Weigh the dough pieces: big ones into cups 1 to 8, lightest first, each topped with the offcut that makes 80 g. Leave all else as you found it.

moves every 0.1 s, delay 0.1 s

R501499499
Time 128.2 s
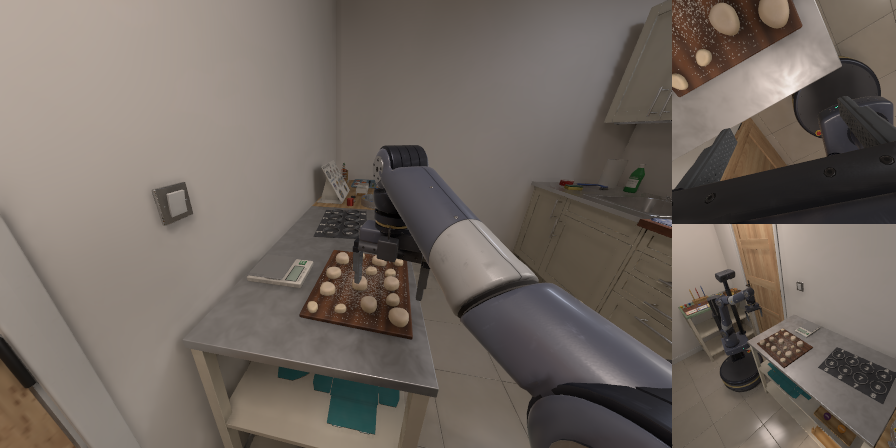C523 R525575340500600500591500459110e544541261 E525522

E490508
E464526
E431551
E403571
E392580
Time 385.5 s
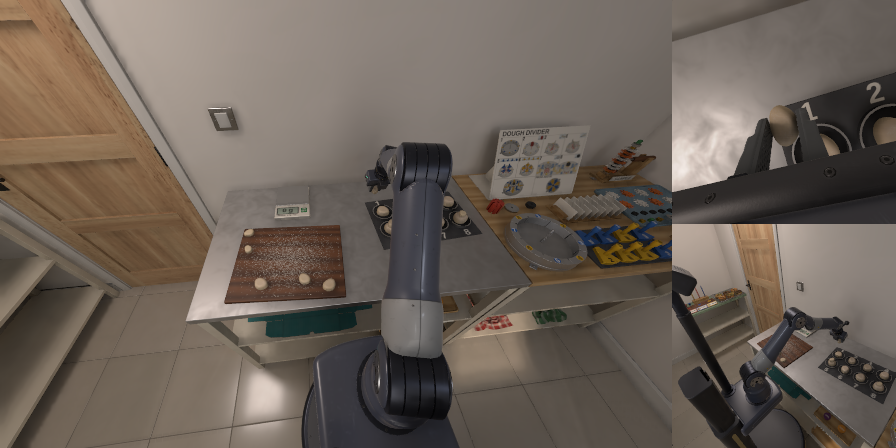C549 R543656435493590542599501514028e541563336 E490548

R554499497500519500500
R555499496500519500500
R555499496500518499500
R555499496500517499500
R554501496500515500500
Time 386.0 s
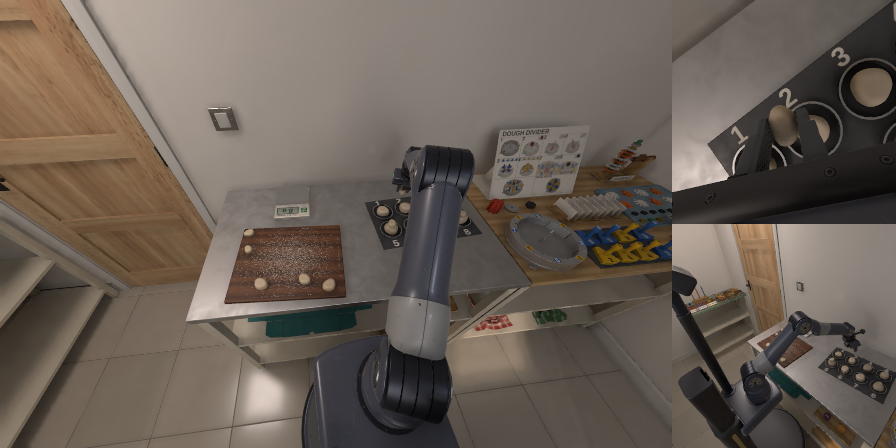C549 R573656434509591541598500479028e551565336 E490548

R551504496500510500500
R546507497500506500500
R534512497
R521515498
R509510499
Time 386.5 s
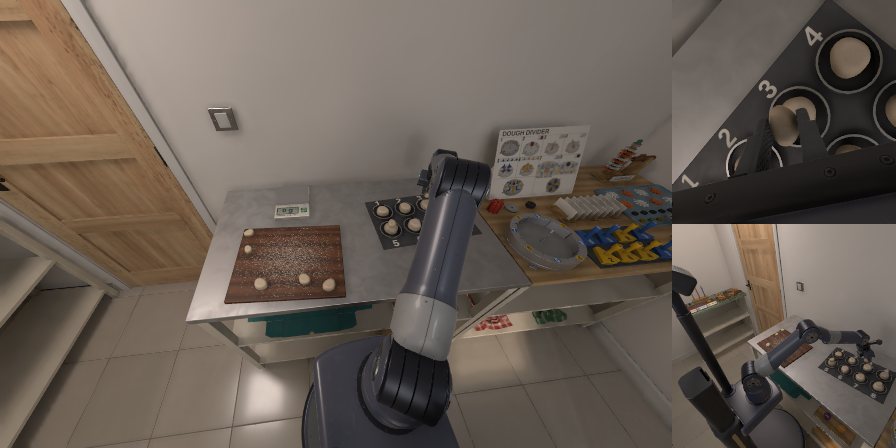C549 R599660433515591539593501463028e562572337 E490548

R502502499501500499500
hold
hold
hold
hold
hold
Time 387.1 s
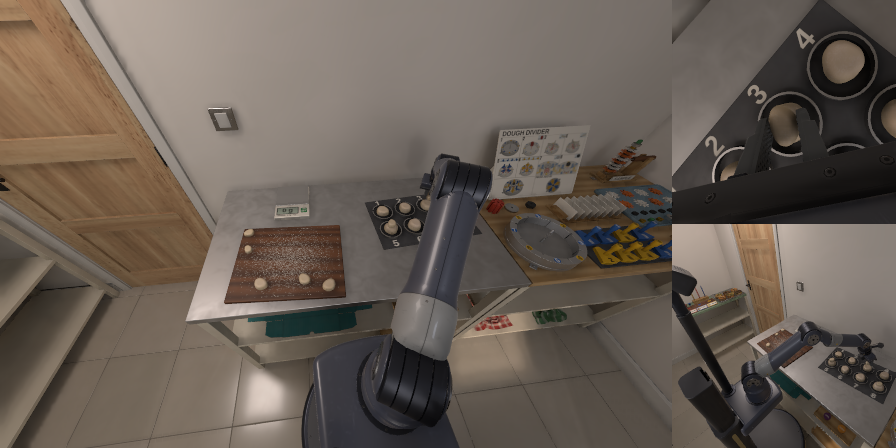C549 R601662433516591539593500463028e564574338 E490548

R499499499
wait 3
R500507499
R500514499
R500515499
R500511499
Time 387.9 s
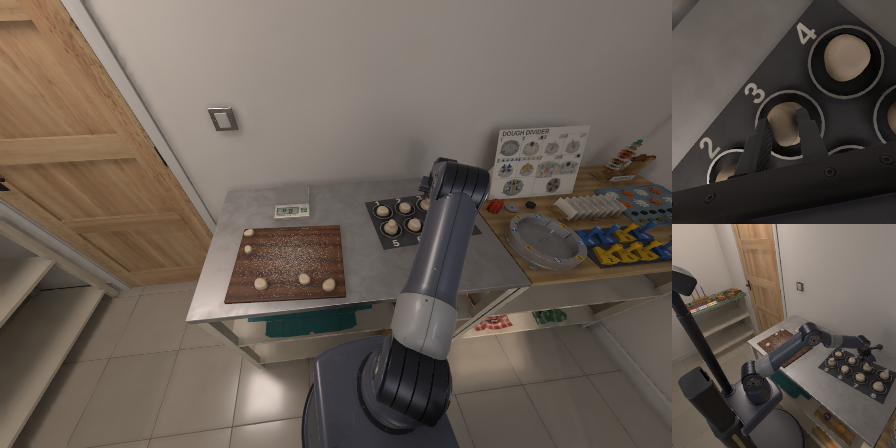C549 R601667433516591539593500463028e564576339 E490548

R499506499
R499503499500500500512
hold
hold
hold
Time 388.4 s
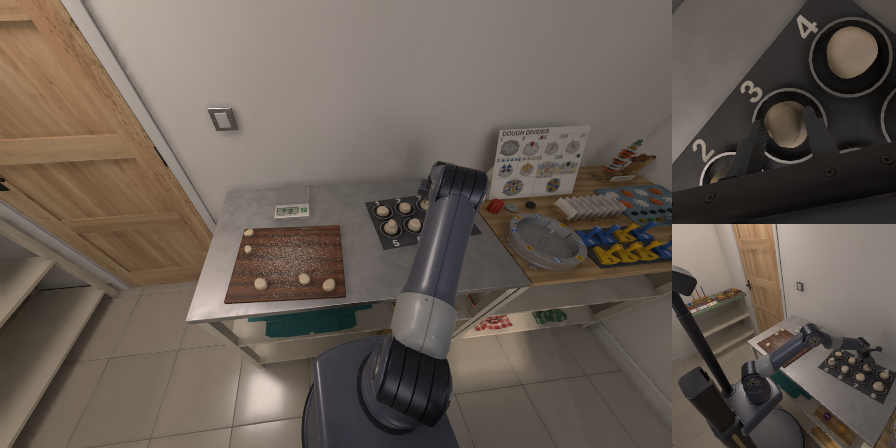C549 R601669433516591539593500463040e564578340 E490548

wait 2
R498486497
R493474493500500500504
R481470485500498500500
R468475476500496500500
R460482471500493500500
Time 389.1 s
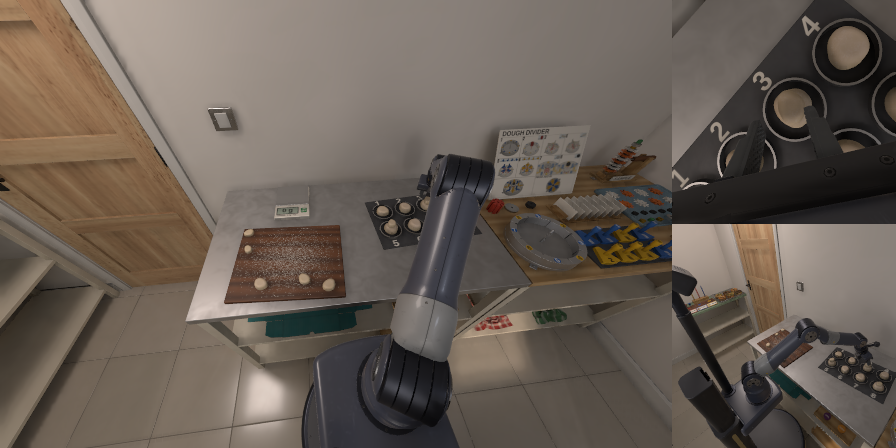C549 R595660429515591540594500465044e561570336 E490548

R456490468500490500500
R455495468500487500500
R456497468500486501500
R456499468499486501500
R455500468499486500500
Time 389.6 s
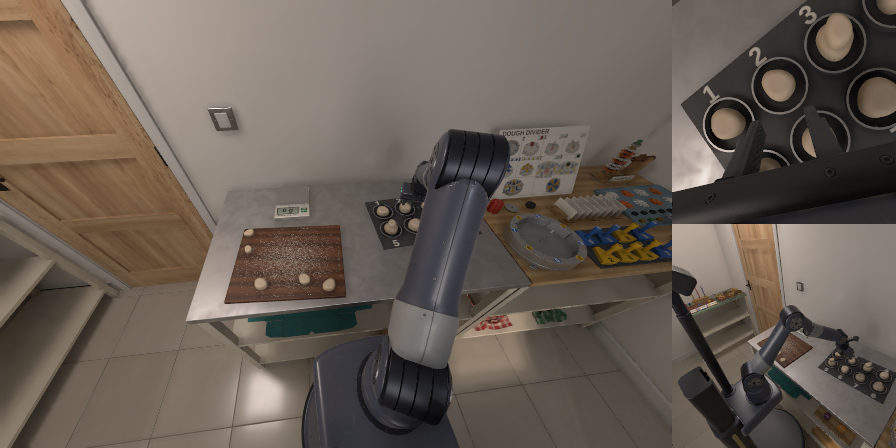C549 R572656412506590542599500485044e551552324 E490548

R455500468500485500500
R456500468500485501500
R455499467499486501500
R455499467500486500500
R456500468500486500500
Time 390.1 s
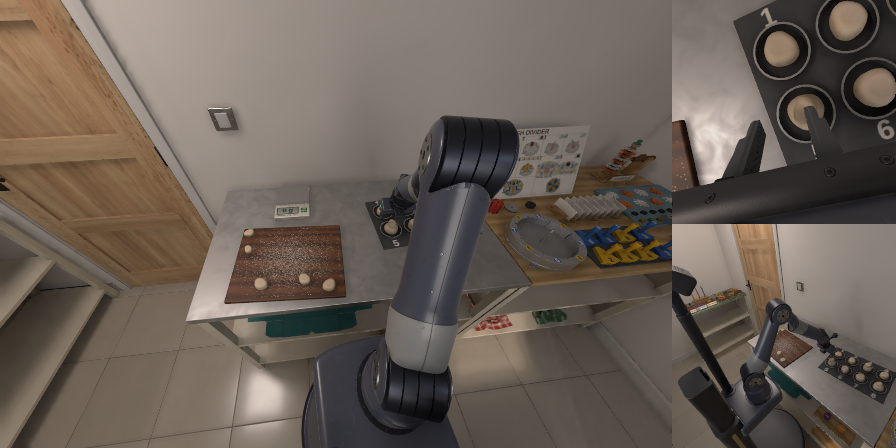C549 R545656392494590542599499515044e541540310 E490548

R457500468499486501500
R456499468500485501500
R455499467500485501500
R456500468500486500500
R456500468500486500500
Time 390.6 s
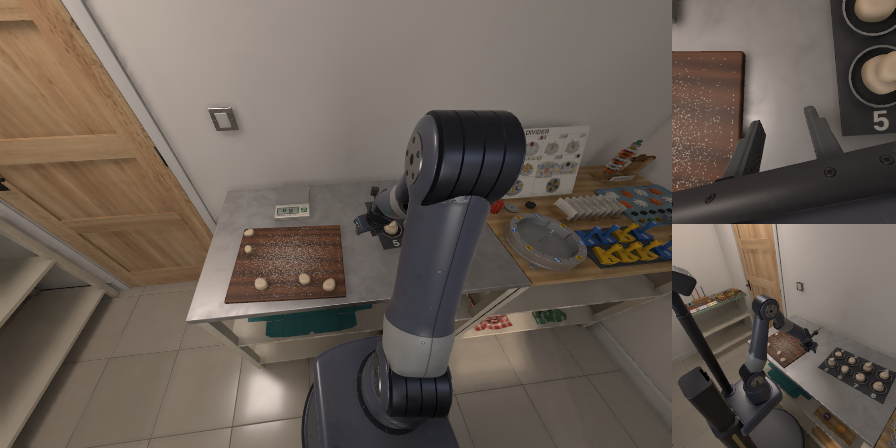C549 R523656376484590539592500539044e534536302 E490548

R456500467499486501500
R456499467499486501500
R456499468500486501500
R456499468500486500500
R456500467500486500500
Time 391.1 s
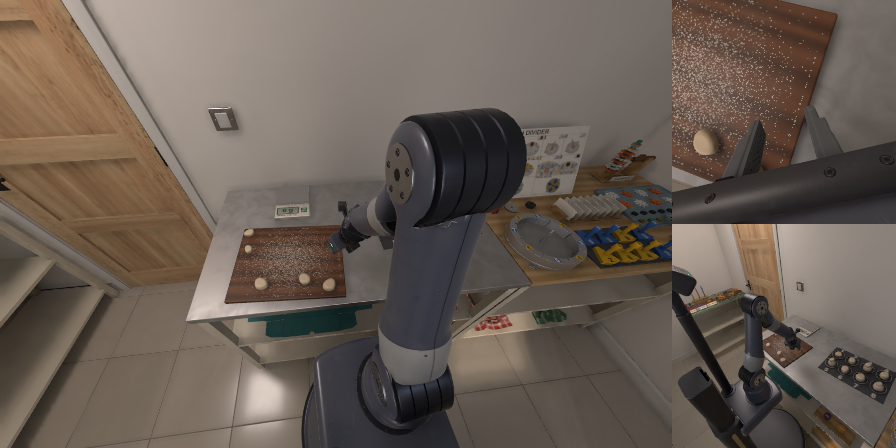C549 R499656358474591534579500561044e527533294 E490548

R457501468500487501500
R459502469499490501500
R463503473499494500500
R471506479500497500500
R480508485500498501500
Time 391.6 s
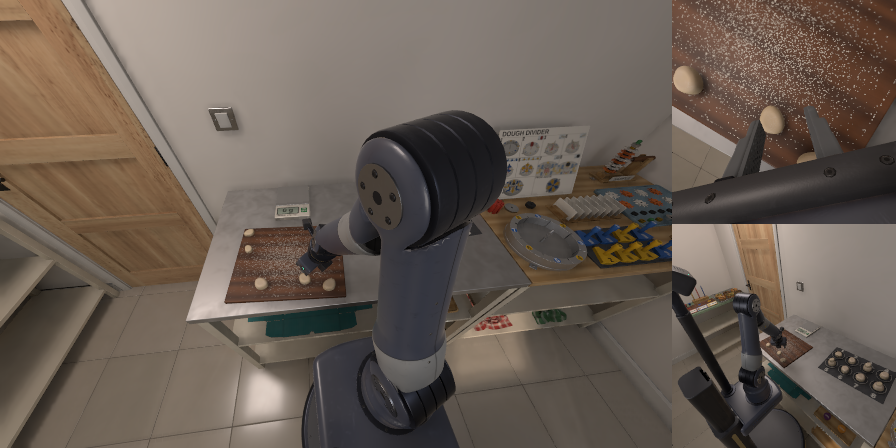C549 R478657342469591528567499575044e520532288 E490548

R490505492
hold
hold
hold
hold
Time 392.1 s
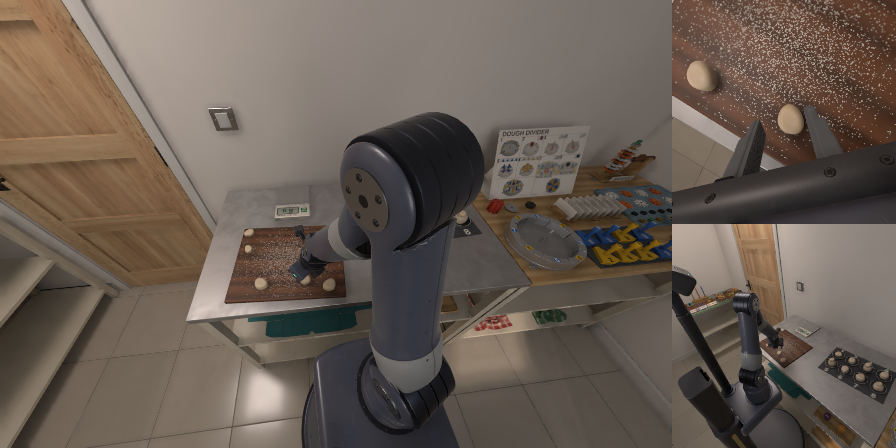C549 R474659339468591528566500575044e517532289 E490548

hold
R501500501
hold
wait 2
R500509501
R500518502500500500497
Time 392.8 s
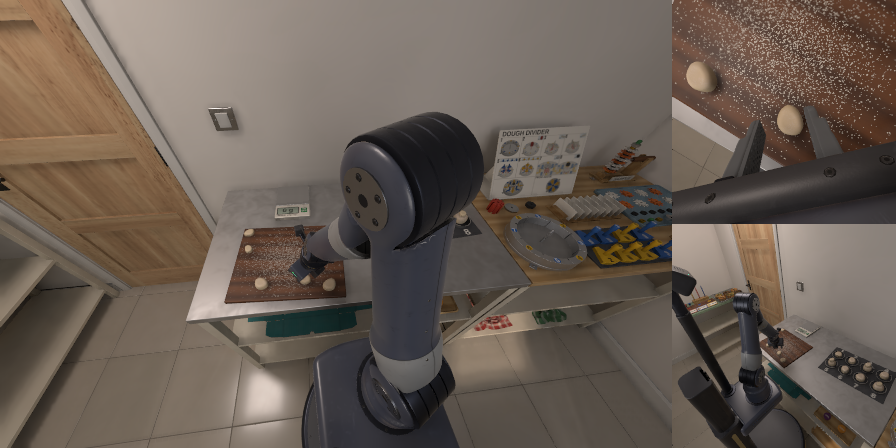C549 R474659339468591528566500575044e517533289 E490548

R500521502
R500518500500500501497
R500516500
R500515500500500501497
R500513500501500500500
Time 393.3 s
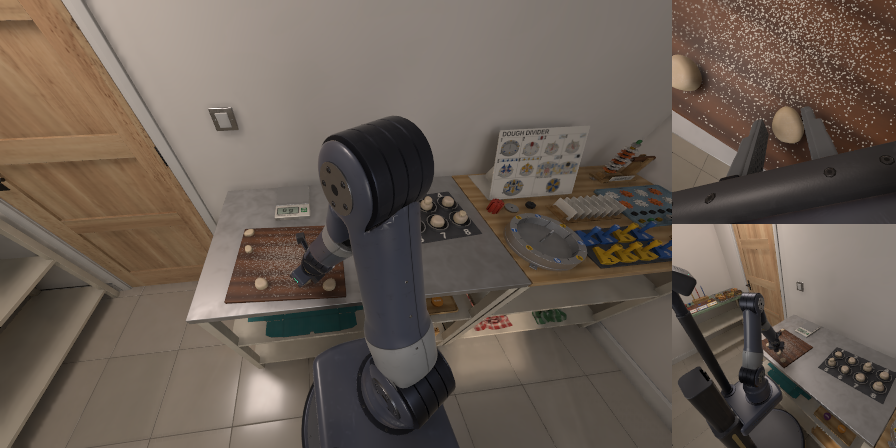C549 R474669340468591528566500575038e511537298 E490548

R501507500501500500497
hold
R501500500500500500497
hold
R501500500500500500497
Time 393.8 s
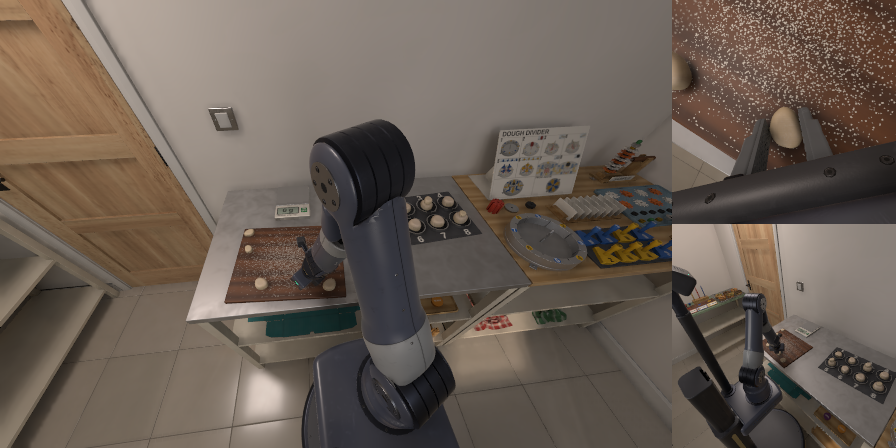C549 R474673340468591528566500575032e508540302 E490548

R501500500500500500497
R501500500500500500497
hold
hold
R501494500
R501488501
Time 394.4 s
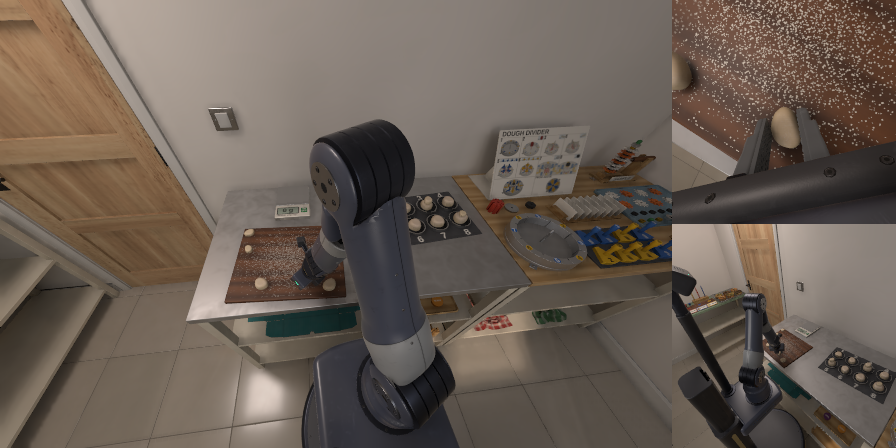C549 R474673340468591528566500575029e508540302 E490548

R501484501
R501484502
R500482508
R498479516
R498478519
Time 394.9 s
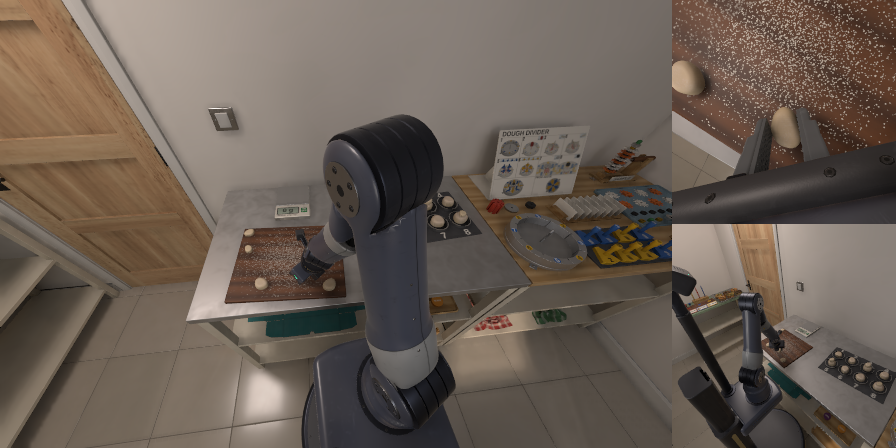C549 R473665342468590528566500575029e513536296 E490548

R497481527500499499496
R495485540500498499509
R493491548500497500500
R491496551500497500497
R491498550500497500500
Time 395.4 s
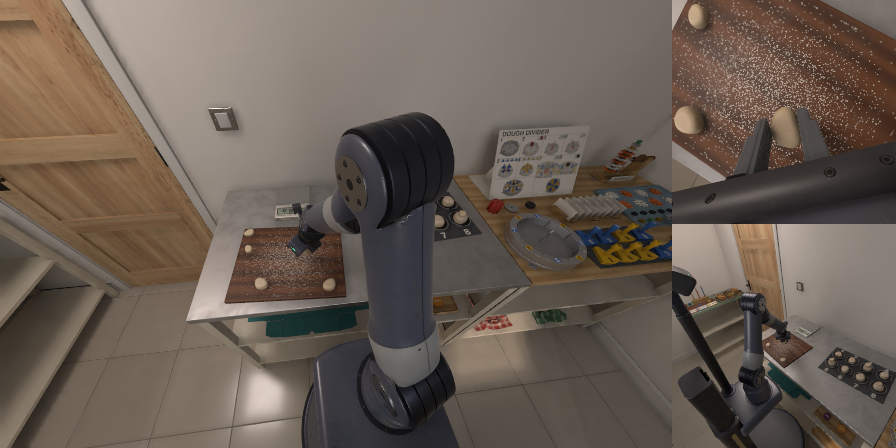C549 R470656360468591527563500577030e515536299 E490548

R491499551501497500500
R492499550501497501496
R492499550501497501509
R492499550500497500497
R491499550500496500496
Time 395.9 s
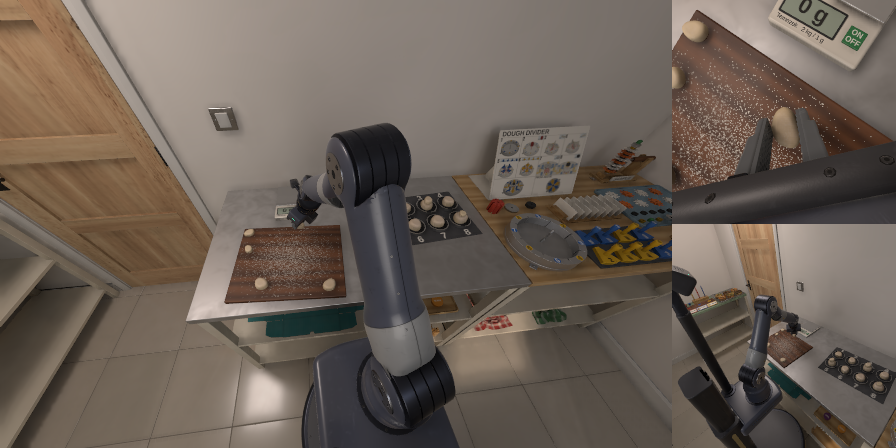C549 R465656388466591525559500581027e511547316 E490548

R491499550501497500509
R492499550501497500500
R492499550501497501497
R492500551501497501509
R491503548501498500500
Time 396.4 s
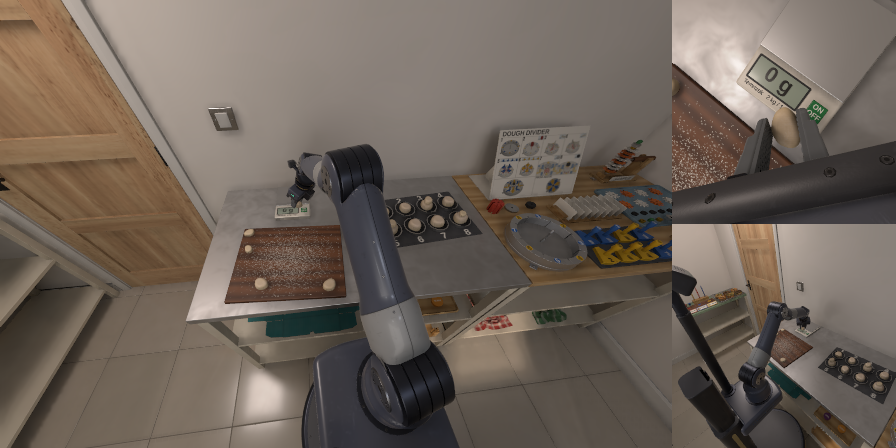C549 R459656416464591522553500585028e508564333 E490548

R492507545501499500500
R494512535
R497517522
R499512510
R500504503
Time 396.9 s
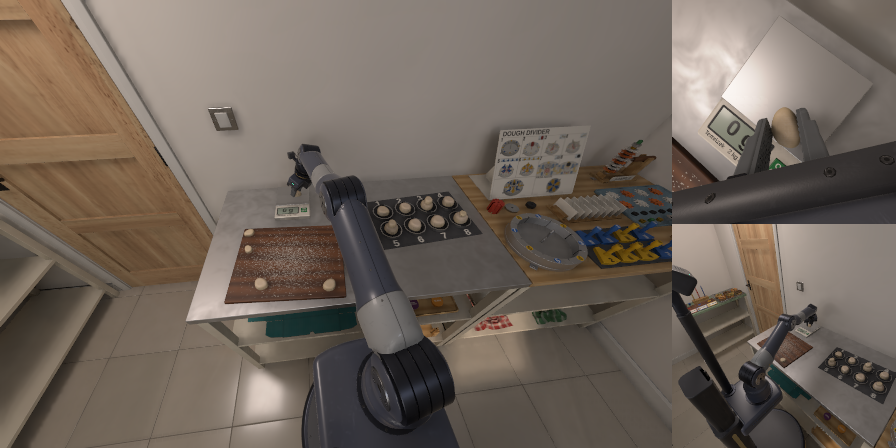C549 R455663436464591521551500586028e505591346 E490548

hold
hold
hold
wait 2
R501498498
hold
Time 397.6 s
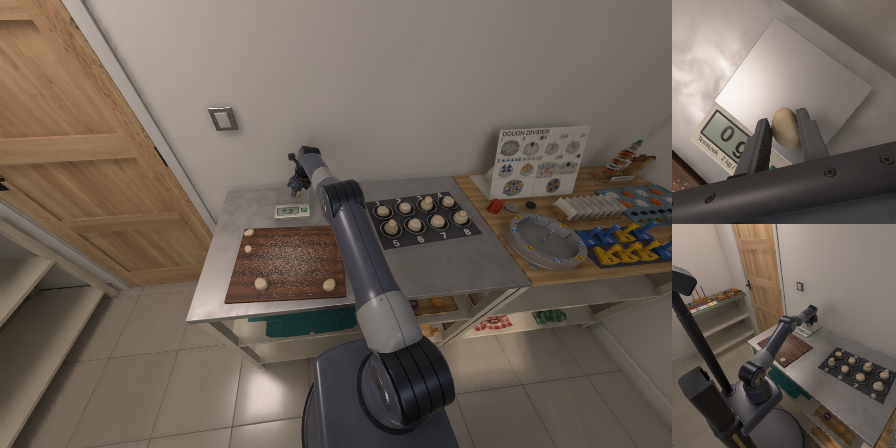C549 R455664437464591522551500586028e505593347 E490548

hold
R501500500
R501504500
R501509499
R501510499
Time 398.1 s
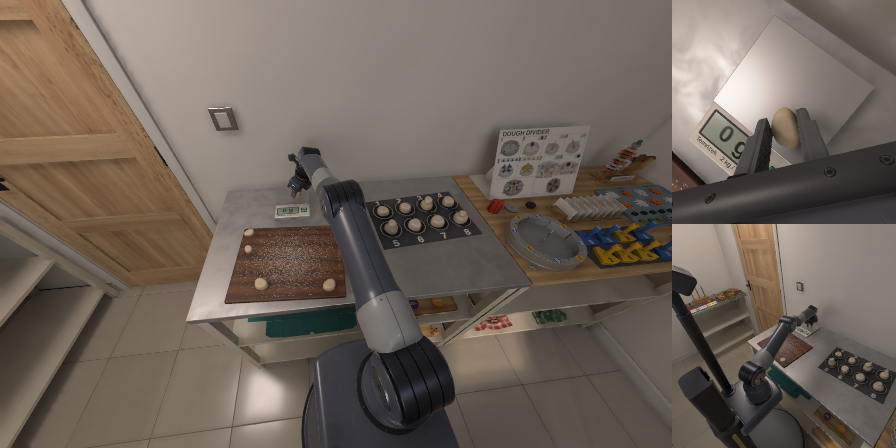C549 R455665437464591522551500586028e505593347 E490548

R501508499
R501504499
R501501499500500500514
hold
hold
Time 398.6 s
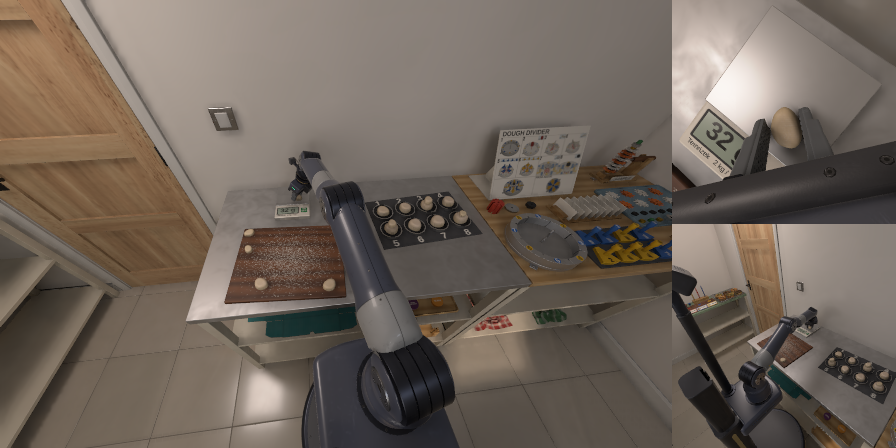C549 R455669437464591522551500586038e505594347 E490548

hold
hold
hold
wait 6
R502500498500500500497
R504500497
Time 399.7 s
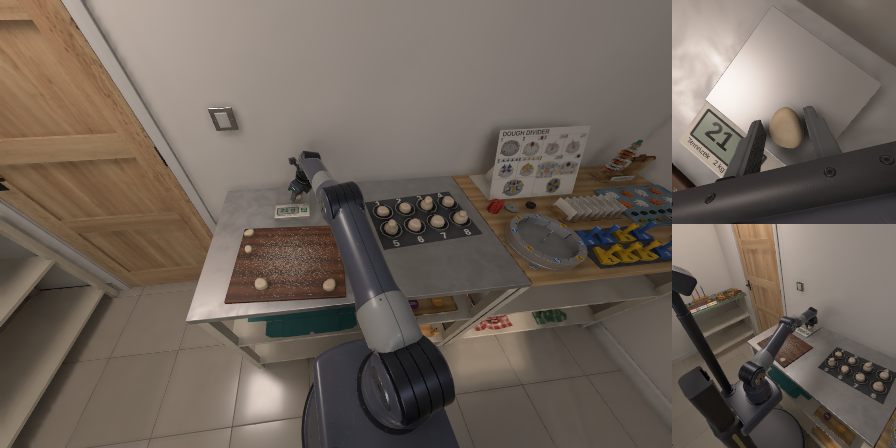C549 R455669437464591522551500586042e505595347 E490548

R503499498500500500497
hold
R501500499500500500497
R501499499
R501499499500500501497
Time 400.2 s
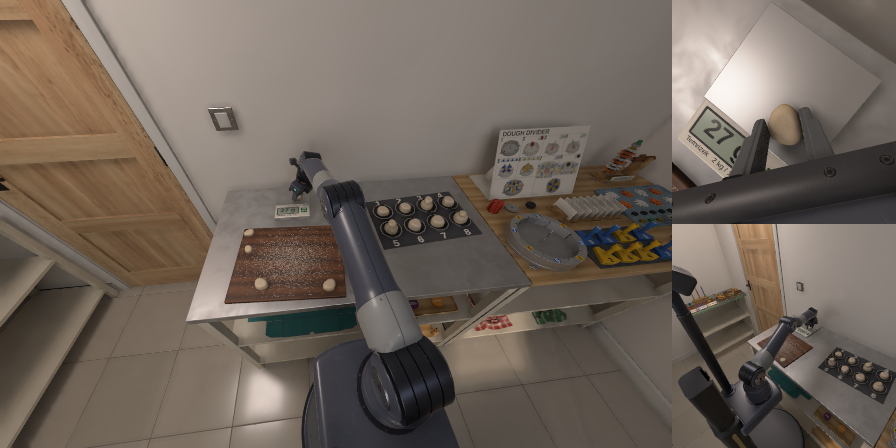C549 R456669437464591521551500586034e505594347 E490548

hold
R501499499500500500497
hold
R500499499500500500497
R501499499500500500497
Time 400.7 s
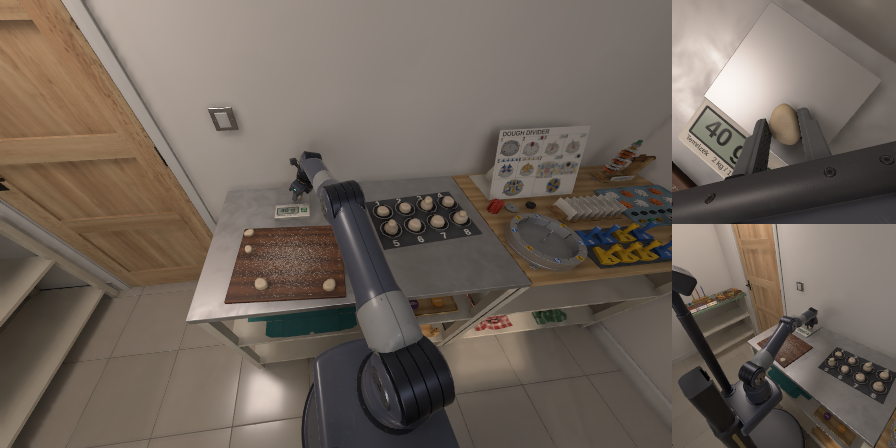C549 R456669437464591521551500586030e505594347 E490548

hold
hold
R504486499
R509473499
R524469499501501500500
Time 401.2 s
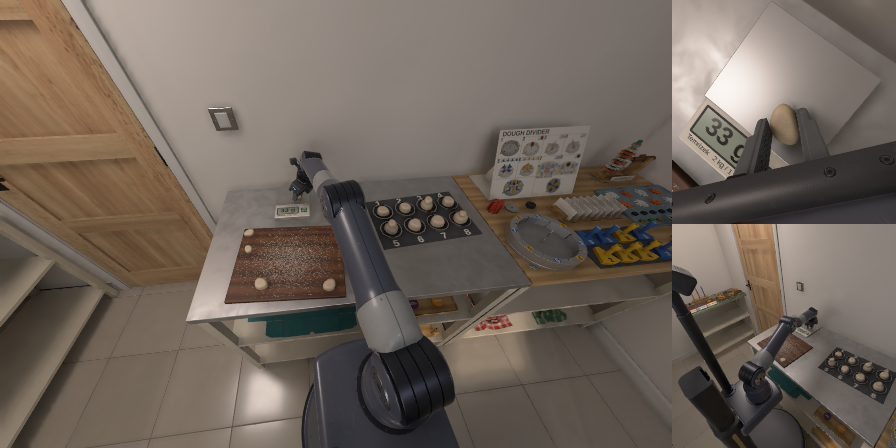C549 R457667436464591521551500586029e506592347 E490548

R540474499500502500500
R551482500500506500500
R554492500500510500500
R555497500500513500500
R555498500500516500500
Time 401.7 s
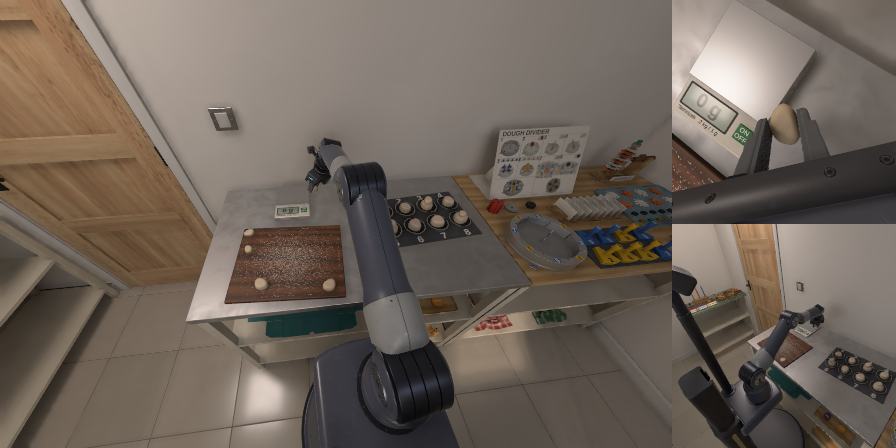C549 R477656437466591525559500581029e516577344 E490548

R555499500500517500500
R555499500500517500500
R556499500500517500500
R555499500500517500500
R555499500500517500500
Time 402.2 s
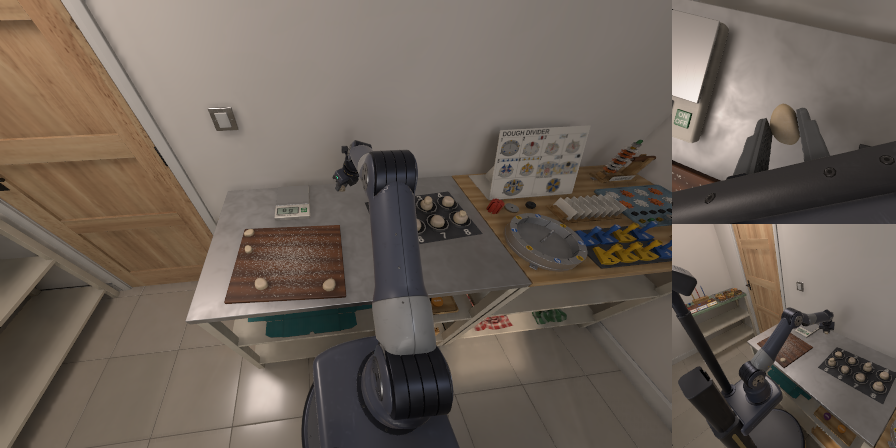C549 R508656438475590534581500559029e529569340 E490548

R555499500500518499500
R556500499500518499500
R556499499500517500500
R556499499500517500500
R555499499500517500500
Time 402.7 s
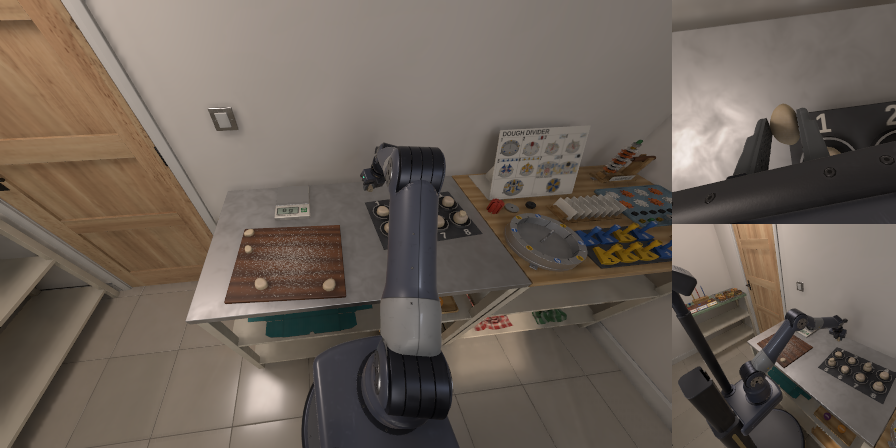C549 R541656438488591541596500526029e542566338 E490548

R555499499500517499500
R555499499500518499500
R555499499500518500500
R555500498500517500500
R556499498500517499500
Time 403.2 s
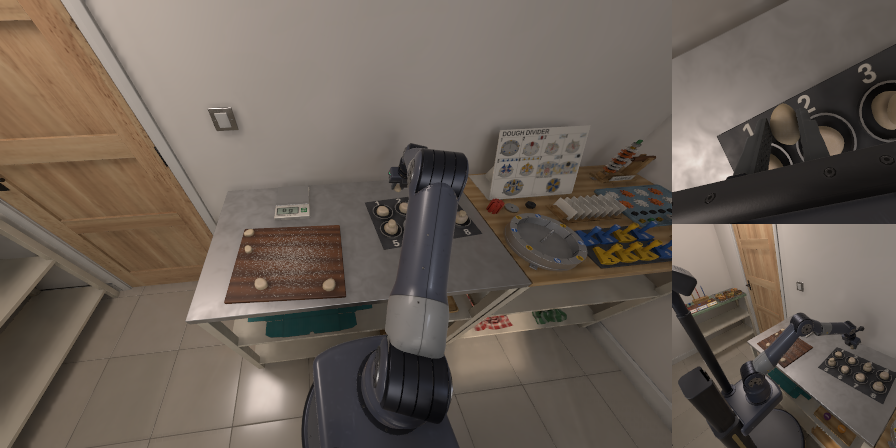C549 R568656439501591542600500497029e551568338 E490548

R555498498500517499500
R555499498500518500500
R556499498501517500500
R555499498501514499500
R554500498500512499500
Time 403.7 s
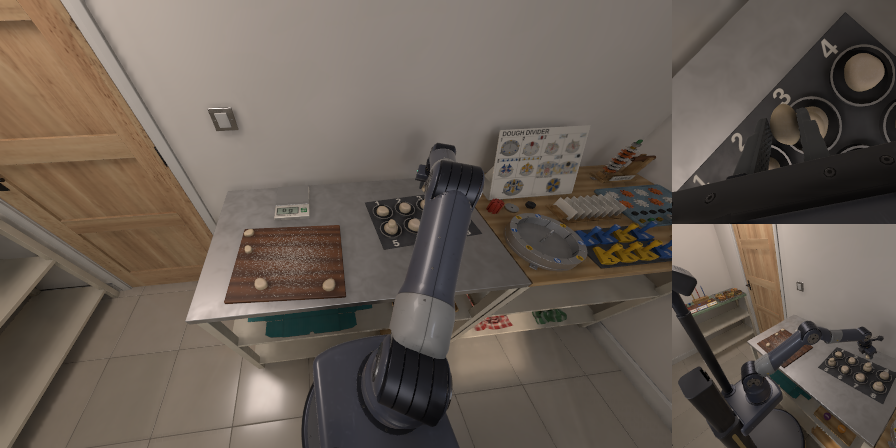C549 R599656438514591539594500465029e562576340 E490548

R551504498500508500500
R546507498500504500500
R534511499
R520513499
R509509499
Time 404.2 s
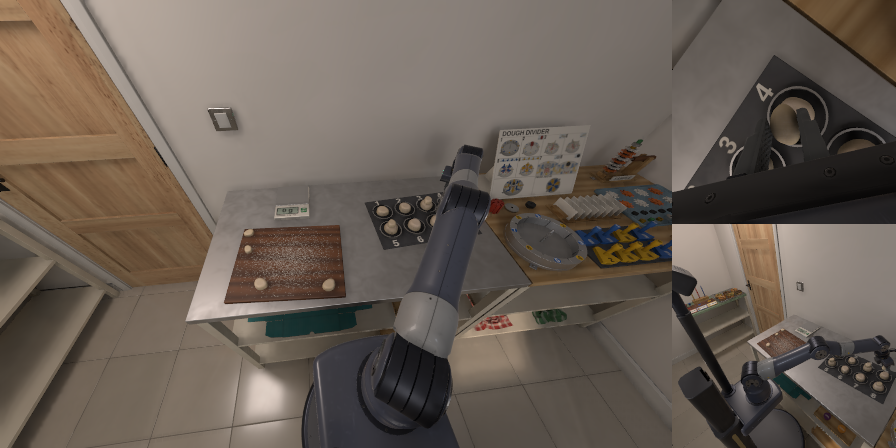C549 R624659438519591537588500453029e574594342 E490548

hold
R500498499501501500500
R499498499
hold
R499500499
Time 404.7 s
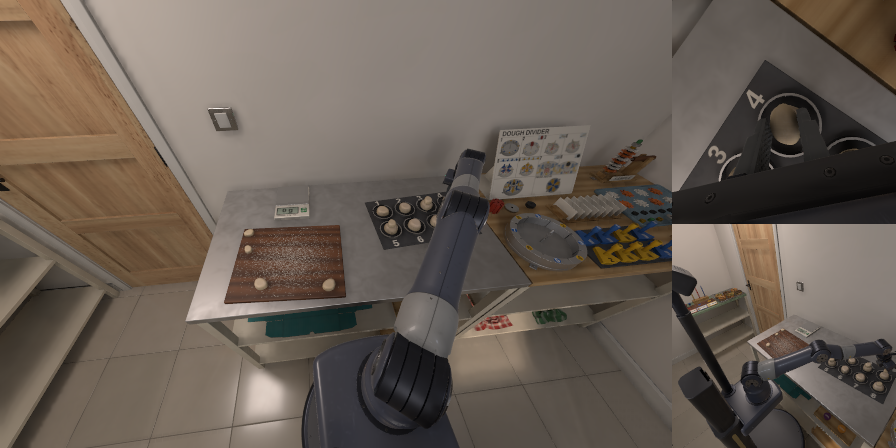C549 R627662438520591537588500452029e576597342 E490548

R500506499
R499512500
R499513500
R499511499
R500506499
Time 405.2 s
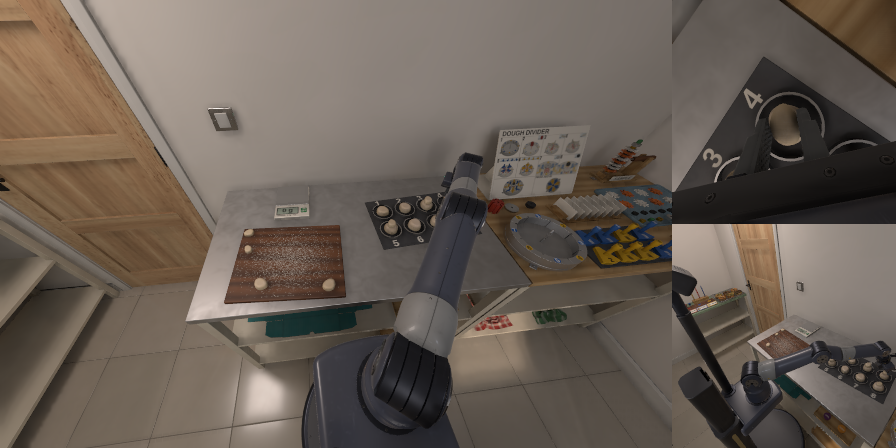C549 R627666439520591537588500452029e576600343 E490548

R500502499500500500511
hold
hold
hold
hold
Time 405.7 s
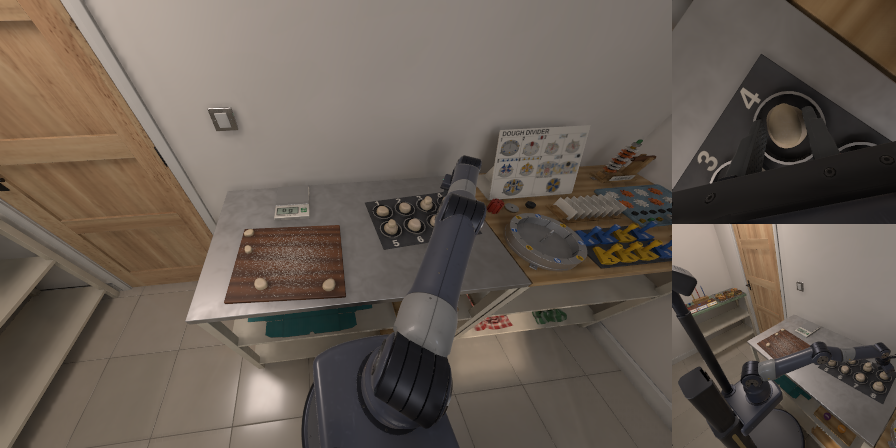C549 R627668439520591537588500452040e576601343 E490548

hold
hold
hold
R499499498
R498499498
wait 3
R496485497
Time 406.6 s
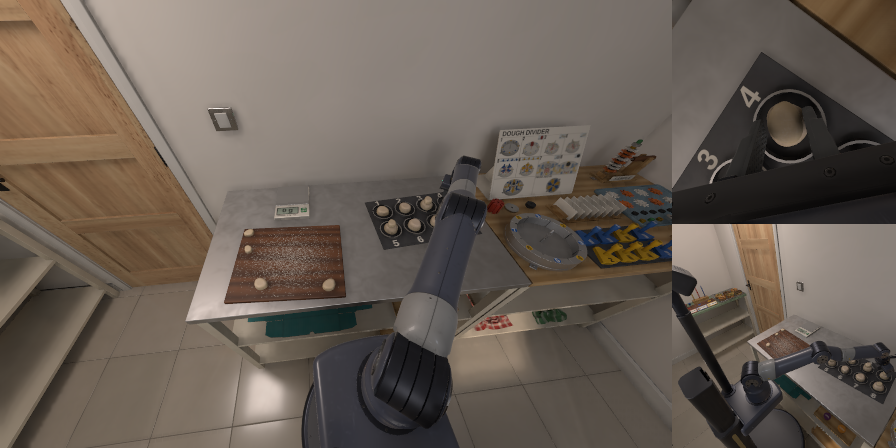C549 R626669438520591537588500452040e576600343 E490548

R490473494500499500506
R477472487500498499500
R464479480500497500500
R455484476500495500500
R452490473500493500500
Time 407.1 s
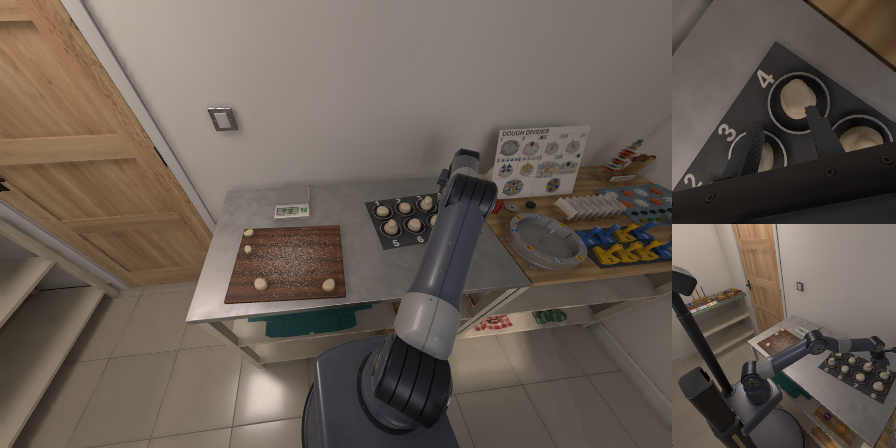C549 R615657432519590538590500456046e568574336 E490548

R450496473499490500500
R451499472499488500500
R450500472499487501500
R450500472499486501500
R450500473499486500500
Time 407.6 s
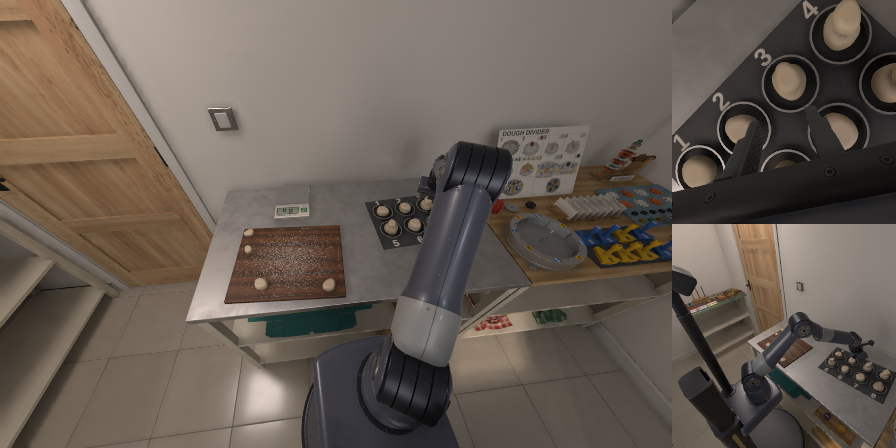C549 R588656417511591541597500475046e556555326 E490548

R449500473499487500500
R450500473499487501500
R450500473499486501500
R450500473499486500500
R450500473500487500500
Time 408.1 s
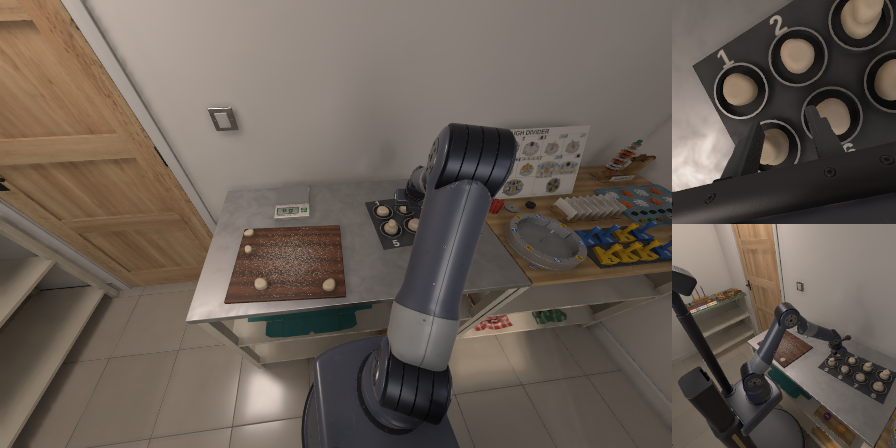C549 R563656404501591541600499498046e547546318 E490548

R450499472500487501500
R451499472499486501500
R451500473499486500500
R450500474500487500500
R450500473500487501500
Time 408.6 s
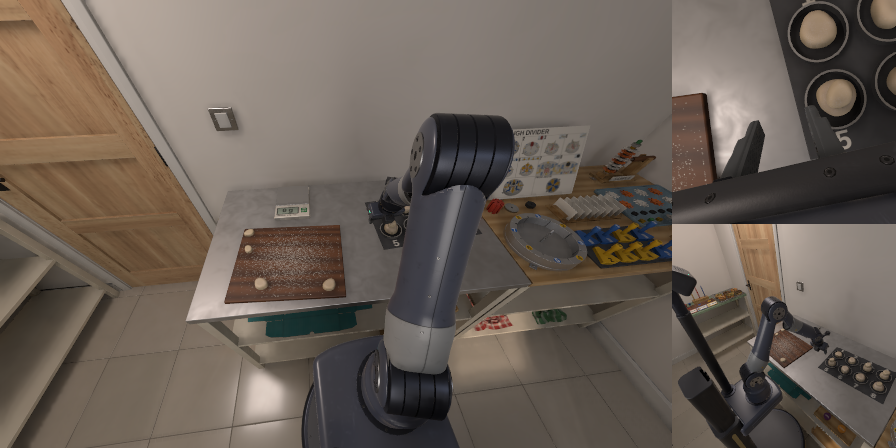C549 R536656389491591540597499523046e537539309 E490548

R451499473499487501500
R451499472499486500500
R451500472499486500500
R451500473499487501500
R450499473500487501500
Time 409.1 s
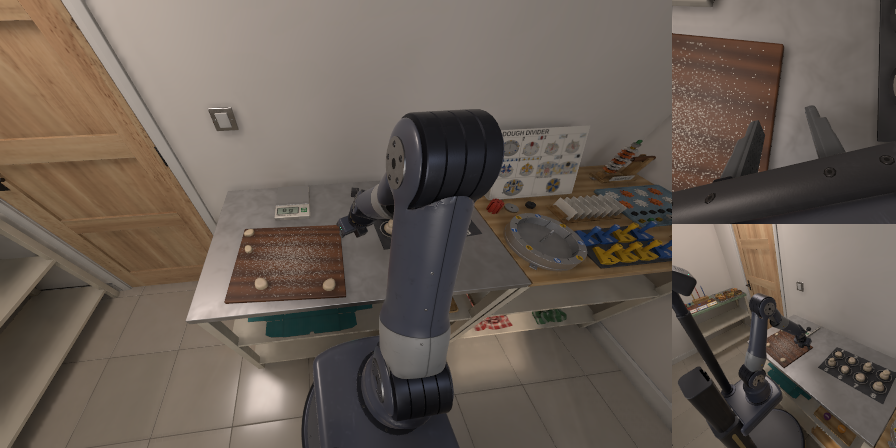C549 R509656374482592536588499547046e528536301 E490548

R450499472500486500500
R451499472499486500500
R452499473499487501500
R451499473499487501500
R451500473500487500500
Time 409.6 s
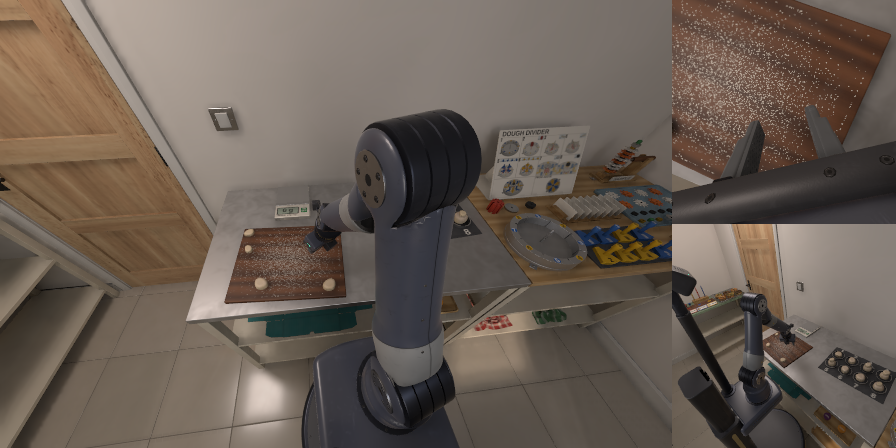C549 R482656359474592529573499568046e519534296 E490548

R450500472500487500500
R451499472499488501500
R452500473499490501500
R454502475500492501500
R458503476500495500500
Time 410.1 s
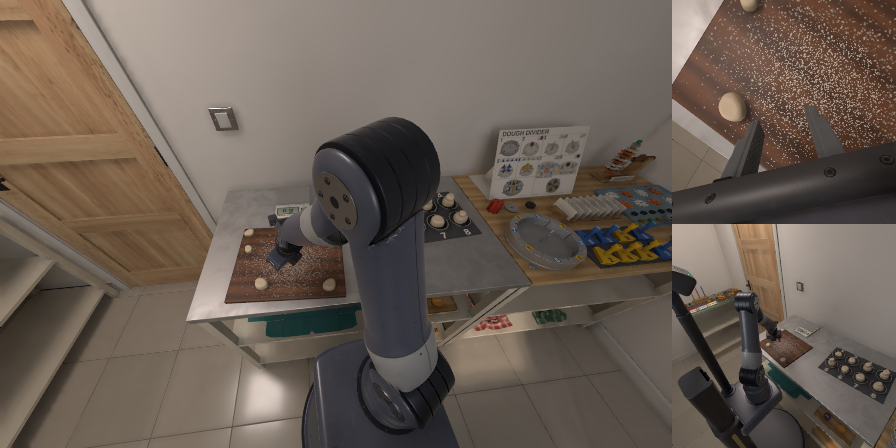C549 R453656342468592522555499583046e507536291 E490548

R466505481499497500500
R476508487
R488506493500500501500
R496502497
hold
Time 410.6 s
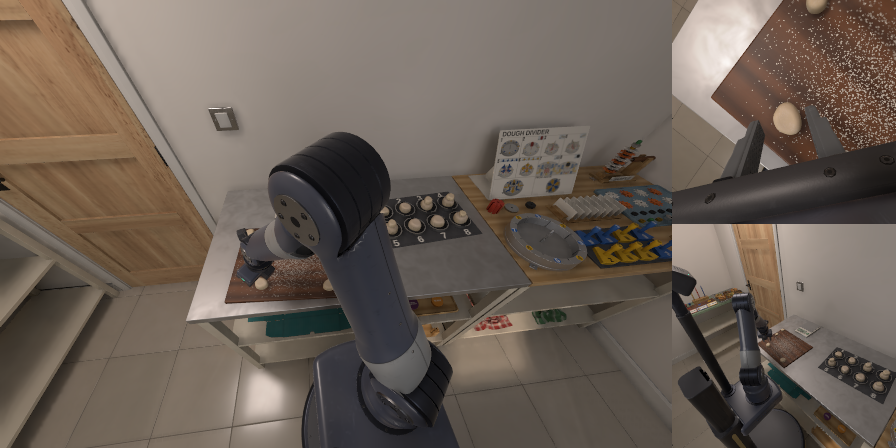C549 R439659334467592520552500585046e500538291 E490548

hold
hold
hold
R502499501
R503500502
hold
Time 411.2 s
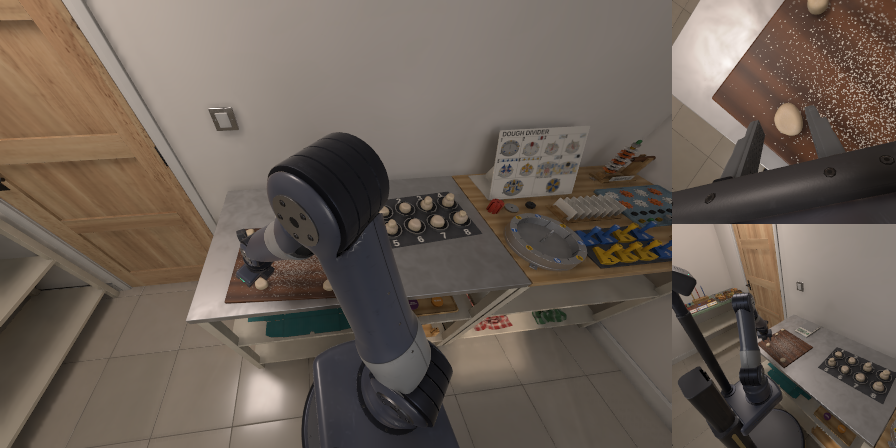C549 R439659334467592520552500585046e500539291 E490548

hold
R501501499
R500509500
R499517500500500500497
R500522500
